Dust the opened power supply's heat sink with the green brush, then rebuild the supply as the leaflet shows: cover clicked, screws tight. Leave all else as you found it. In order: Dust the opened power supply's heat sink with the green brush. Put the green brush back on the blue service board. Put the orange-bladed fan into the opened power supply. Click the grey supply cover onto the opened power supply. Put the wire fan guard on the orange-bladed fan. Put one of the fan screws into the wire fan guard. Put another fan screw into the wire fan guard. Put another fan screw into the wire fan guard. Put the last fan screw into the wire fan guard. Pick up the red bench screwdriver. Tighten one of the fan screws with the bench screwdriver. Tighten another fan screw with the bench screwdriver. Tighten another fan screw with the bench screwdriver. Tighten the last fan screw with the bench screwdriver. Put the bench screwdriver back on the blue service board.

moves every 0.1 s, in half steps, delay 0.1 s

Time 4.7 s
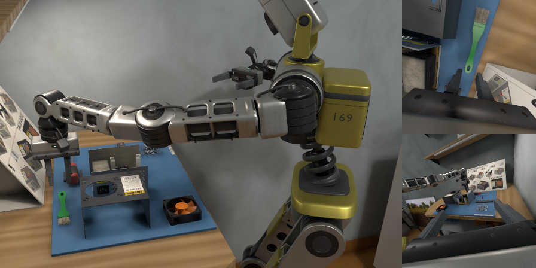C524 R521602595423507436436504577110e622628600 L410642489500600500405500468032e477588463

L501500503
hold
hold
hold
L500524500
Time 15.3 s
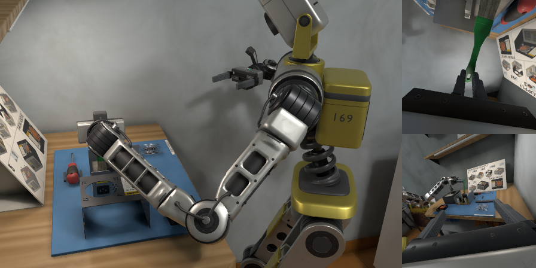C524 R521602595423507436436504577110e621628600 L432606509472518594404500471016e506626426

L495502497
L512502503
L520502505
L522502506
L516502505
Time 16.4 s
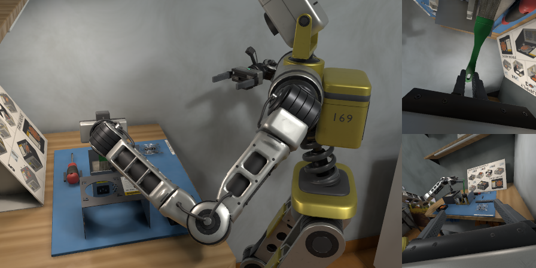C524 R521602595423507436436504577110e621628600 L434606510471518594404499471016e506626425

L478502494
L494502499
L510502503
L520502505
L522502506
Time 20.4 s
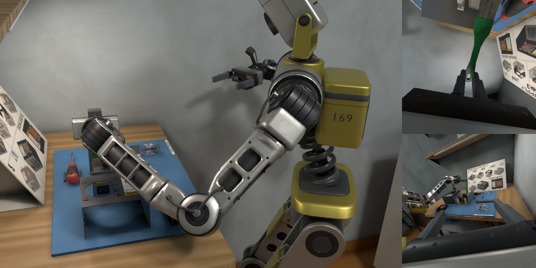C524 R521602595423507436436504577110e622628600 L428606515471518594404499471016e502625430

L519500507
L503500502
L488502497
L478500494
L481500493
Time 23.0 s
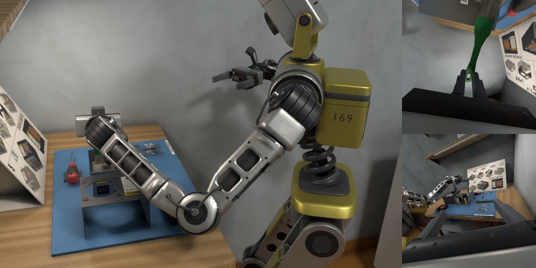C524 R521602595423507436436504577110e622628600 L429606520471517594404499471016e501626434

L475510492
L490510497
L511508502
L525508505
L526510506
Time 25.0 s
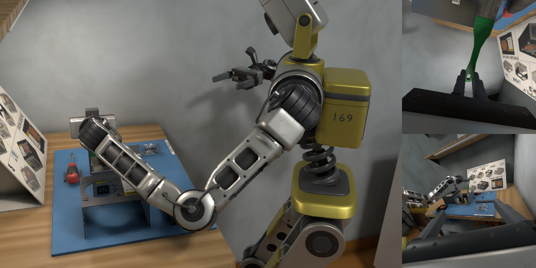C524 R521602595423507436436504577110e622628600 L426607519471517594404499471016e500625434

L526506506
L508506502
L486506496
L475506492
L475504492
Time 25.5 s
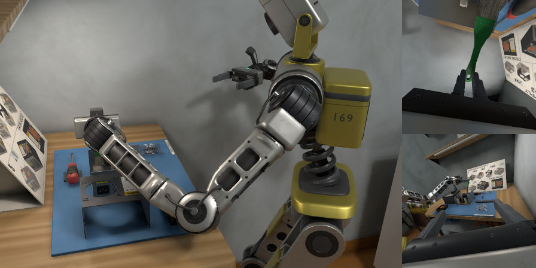C524 R521602595423507436436504577110e622628600 L428607519472517594404500471016e501625433

L490504497
L511504502
L514504504
hold
hold
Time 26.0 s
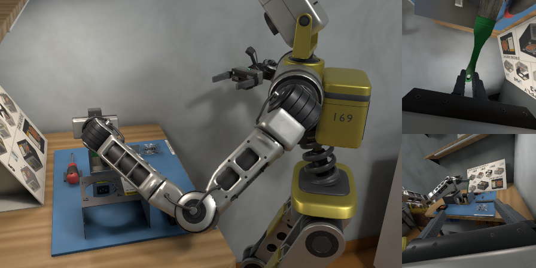C524 R521602595423507436436504577110e621628600 L427608519471518594404499471016e500625433

hold
L503500490
L503496479
L503500472
L502504473
L492506482
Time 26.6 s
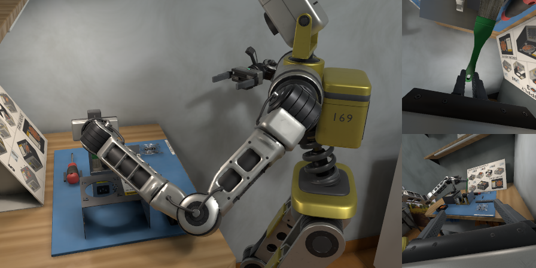C524 R521602595423507436436504577110e622628600 L428608515471518594404499471016e502625431

L486504489
L495504497
L511504504
L521504508
L521504508
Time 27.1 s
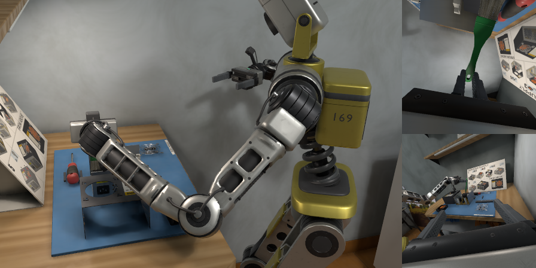C524 R521602595423507436436504577110e621628600 L428608513471518594404499471016e502625430

L505504503
L488504497
L478504494
L480504495
L494504499e499506509
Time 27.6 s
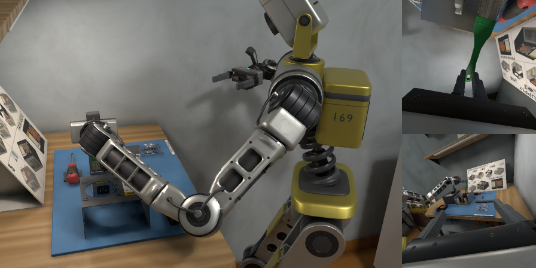C524 R521602595423507436436504577110e622628600 L428608513472518594404500471016e502625430

L511502504
L521504508
L521504508
L505504503
L488504497
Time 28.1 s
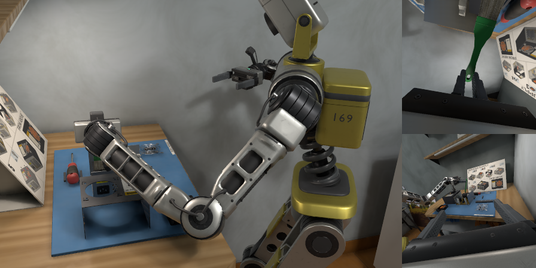C524 R521602595423507436436504577110e621628600 L430608514471518594404499471016e503626430

L478504494
L480502495
L494502499
L511502504
L522502506
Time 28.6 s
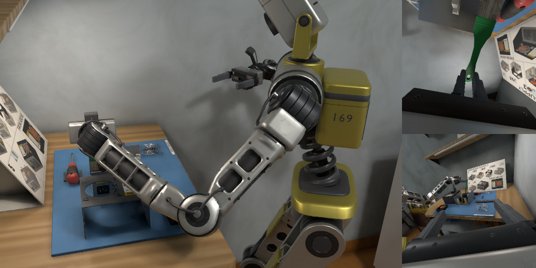C524 R521602595423507436436504577110e621628600 L427608513471518594404499471016e502625431

L522502506
L505502503
L488500497
L486490496
L494480499
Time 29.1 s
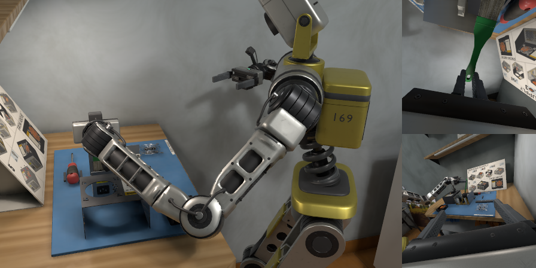C524 R521602595423507436436504577110e621628600 L428608513472518594404500471016e503626430

L500482500
hold
hold
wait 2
L495472497494500499500
L491446492486500496500
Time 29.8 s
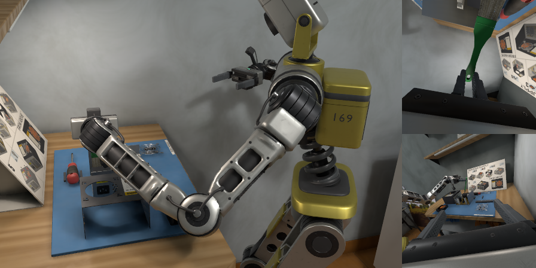C524 R521602595423507436436504577110e621628600 L428605513471518594404499471016e502625430

L486438485476500493500
L483450478471500490500
L479480473467498490500
L478514475464498490500
L478538475464498490500
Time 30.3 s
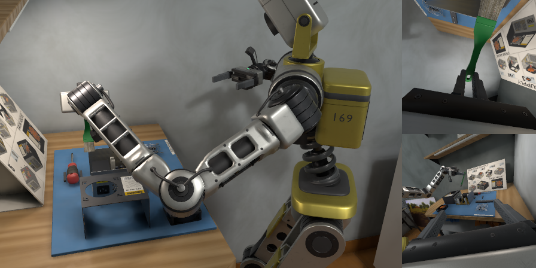C524 R521602595423507436436504577110e622628600 L424594509473540588404500471016e491609428

L479546473465498489500
L480550472463498487500
L480550472463498487500
L480548472465498489500
L480548472465498489500
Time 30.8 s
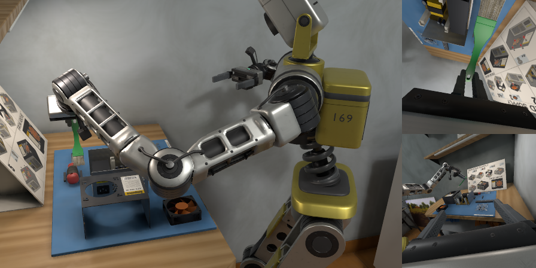C524 R521602595423507436436504577110e622628600 L419604502477566571405500470016e486600431

L480550472464500490500
L480554472464500490500
L480568472465498489500
L481584473467498490500
L484598476472498493500
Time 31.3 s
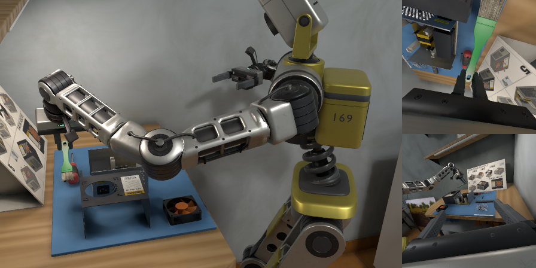C524 R521602595423507436437504577110e622628600 L413620494486589543405501468016e481594439

L488604481478498494500
L492598486484500495500
L494584490489500496500
L497562493492500498500
L498542499
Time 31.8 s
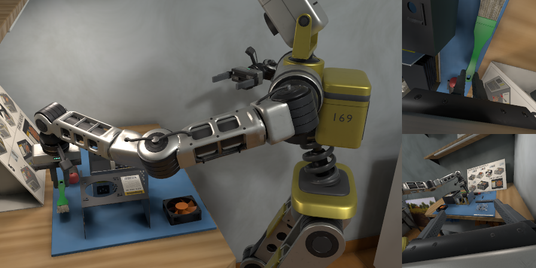C524 R521602595423507436437504577110e622628600 L410646489492596525405501468016e480598446

L498520499
L500506500
hold
hold
L500500500500500500516
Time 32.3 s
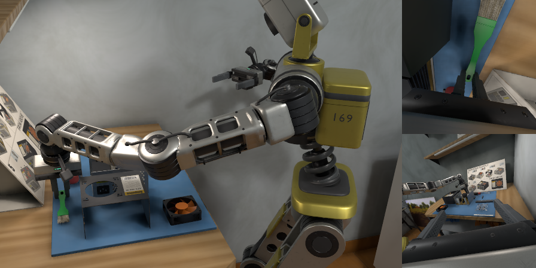C524 R521602595423507436436504577110e622628600 L410651489492597524405500468016e481599448

hold
hold
hold
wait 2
L500486500
L501474498
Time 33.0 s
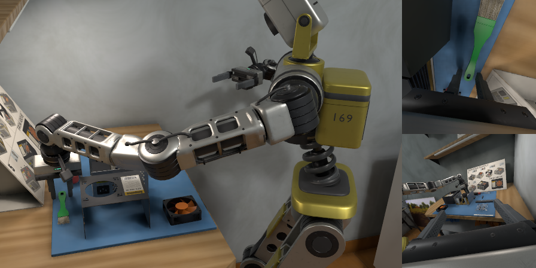C524 R521602595423507436436504577110e621628600 L410651489492597524405500468032e481599448

L501474487493508503500
L502482473484518507504
L504484463479524508500
L505484461478526510500
L504482458478526510500
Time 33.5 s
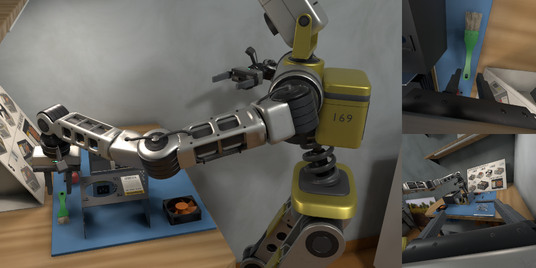C524 R521602595423507436436504577110e621628600 L411645483490599513402493481036e481597444

L504482458478526510504
L504482458478528510500
L504482458478528510500
L504480458478526510500
L503480460478526510504
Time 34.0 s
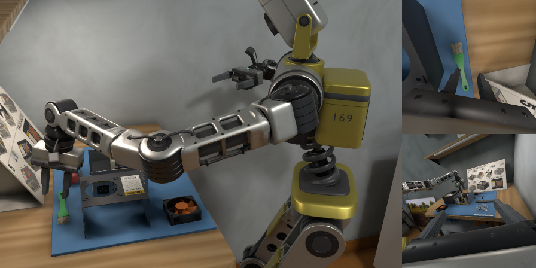C524 R521602595423507436436504577110e621628600 L412640472481598496402482509040e482594436

L503482460476526509500
L501482459476526509503
L501480459478528510500
L500478461478528510500
L502480462478526510500
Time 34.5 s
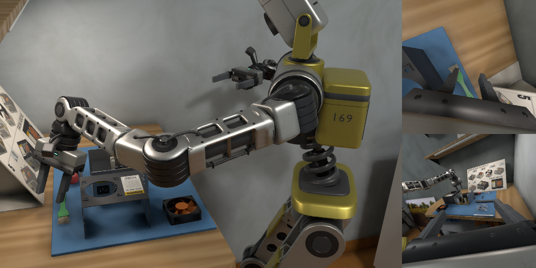C524 R521602595423507436436504577110e621628600 L412635460470594482410478537047e485592428

L502480462478526510504
L503480460478528510500
L502478462477528512500
L502480462477526512500
L501480463478526510505
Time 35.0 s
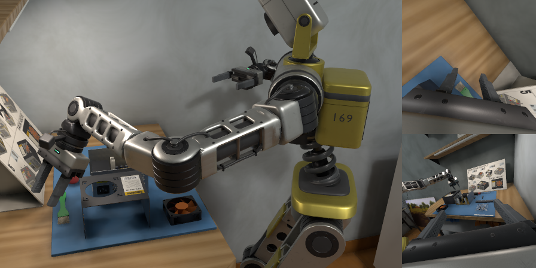C524 R521602595423507436436504577110e621628600 L413630451456586473423480561051e490589418

L500480461478526510500
L501478463478526510500
L501478463478526510500
L501478463478526510504
L502480466478526510500
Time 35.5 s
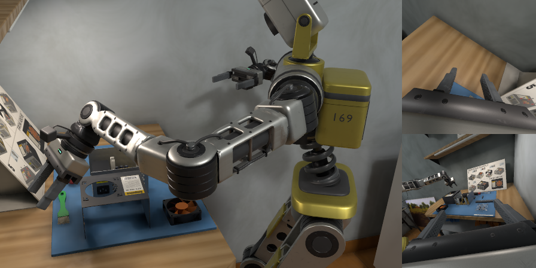C524 R521602595423507436436504577110e621628600 L413624440440573468444490582060e498587409

L502482469480524509500
L501486475484518507500
L501490482488512505500
L500496493495506501500
hold
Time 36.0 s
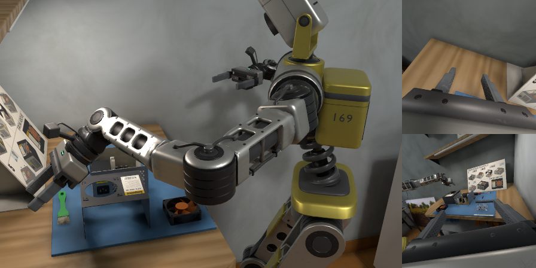C524 R521602595423507436436504577110e622628600 L414620433430564469460500591060e505585402

L500500500
L500500500500500500500
B500500501
B500500507
B500500517
B500500530
R498500499 L502500497 B500500542
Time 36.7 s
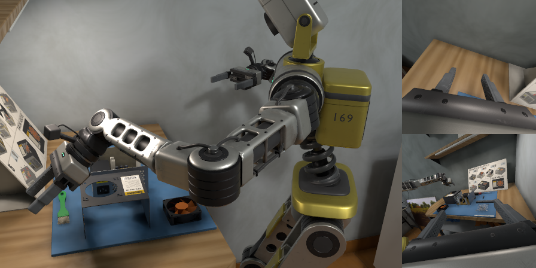C524 R519602594425507435435504576110e619628601 L416620430431564468458500591060e508585400

B500500552
B500500561
L501500498 B500500569
B500500574
R501500498 B500500577
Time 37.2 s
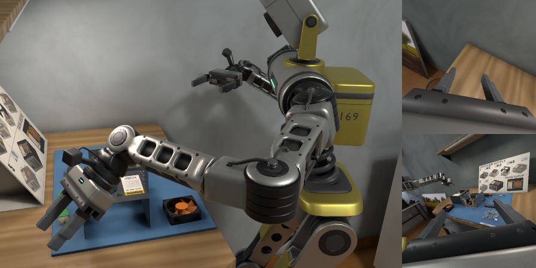C524 R505602583437507422423504563110e600628608 L433620403437564456443500582060e532585388

B500500577
B500500576
R500500500 B500500573
B500500568
B500500561
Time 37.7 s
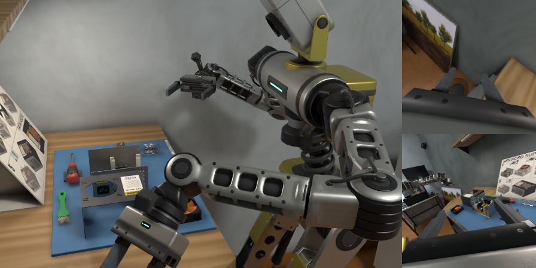C524 R487602557464507407407504536110e572628611 L473620364454565439420500560060e569585381

B500500551
B500500541
R499500502 L497500501 B500500529
B500500517
R501500503 L496500502
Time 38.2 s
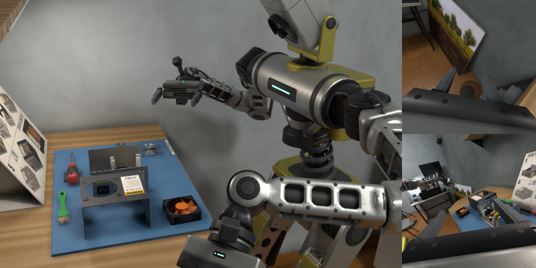C524 R480602541481507402402504519110e554628609 L501620348466565432411500545060e592585382

hold
hold
hold
L497506524504512493503
L495510551511524486505
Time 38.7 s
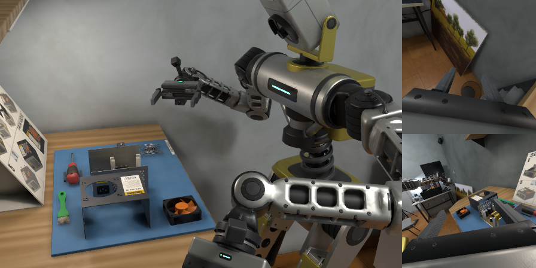C524 R480602540482507402402504518110e554628608 L502620347466564431410500544060e593585382

L494512573514536480500
L492516584516544477503
L492518588516548477500
L491516590517550480503
L493516591515552483500
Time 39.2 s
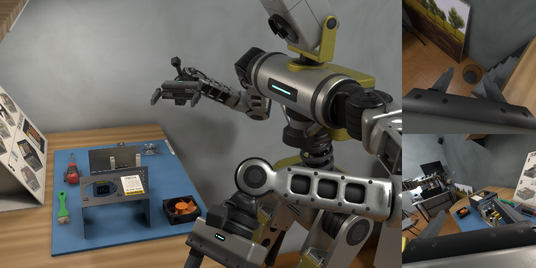C524 R480602540482507402402504518110e554628608 L500624366459578453431507572068e594584382

L493516591515552486503
L493516591514554488500
L493516591515554490503
L493514591513554494500e491498499
L493514591514554496500
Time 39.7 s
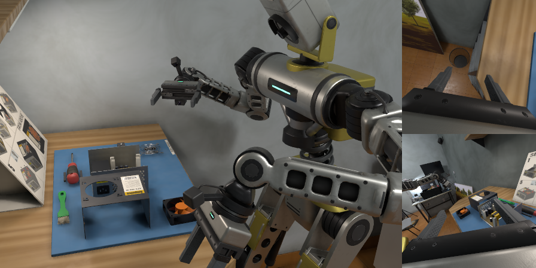C524 R480602540482507402402504518110e554628608 L498628391455588486474502597077e593584382

L494512592514554499500
L495514590515554502505
L495512590515554506500
L495512590514554508503
L495510590513554513500
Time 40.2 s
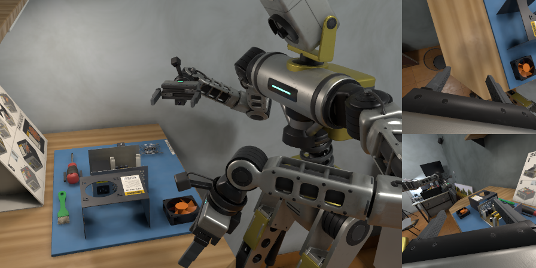C524 R480602540482507402402504518110e554628608 L496631413456588517519491598082e589586382

L495510590515552514503
L496510589516550516500
L496508589517550519503
L496508589517550522500
L496508589518548525500e468530511
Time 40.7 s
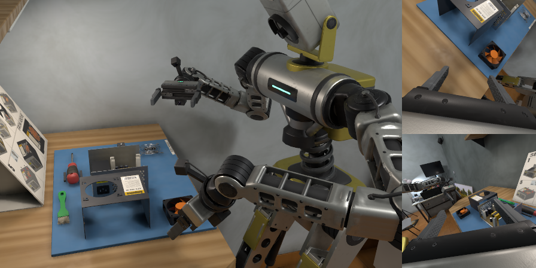C524 R480602540482507402402504518110e554628608 L495634439462577552568485572091e583593384

L497508584516544528500
L498506573514540527504
L499504557512532523500
L499504541508524518500
L499502521506512510500
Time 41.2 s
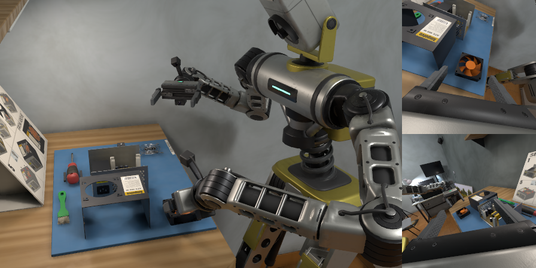C524 R480602540482507402402504518110e554628609 L494636460471560574592496539095e575602387

L499500506502504504500
L500500500
hold
hold
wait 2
L494516515
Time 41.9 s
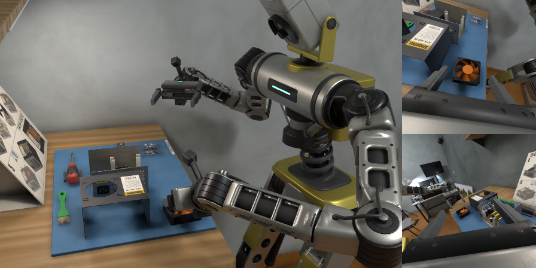C524 R480602540482507402402504518110e554628608 L494636463472557577594500534095e574604388

L489532531
L485540540
L485540540
L487534537
L491528527
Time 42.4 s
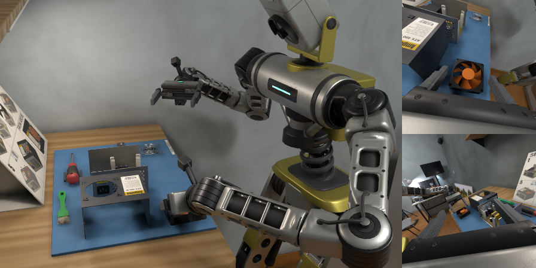C524 R480602540482507402402504518110e554628608 L491643470472557577594500534095e568608392

L494516515
L497506505498500499500
L500500500
hold
hold
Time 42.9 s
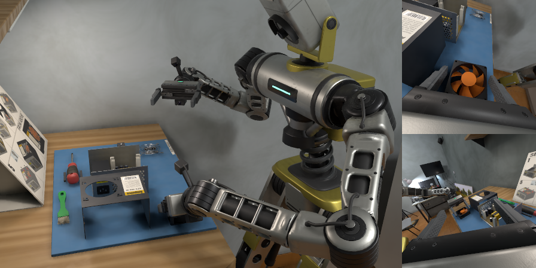C524 R480602540482507402402504518110e554628608 L489647474472558577594500534095e566611394

L500500500500500500460
L500500500500500500460
L500500500500500500460
L500500500500500500490
L500500500500500500490
L500500500500500500490
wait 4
L500488500
